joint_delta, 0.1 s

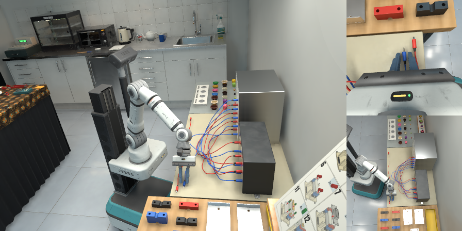R joints 18 14 109 -42 43 81, 540 -267 23, 18 -54 -82, -95 -32 1, 21. Torso joints 226. Base. Camera 998 -1059 909, -45 75 -49, 88 46 -11

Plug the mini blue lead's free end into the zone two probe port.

R500505506492492511500
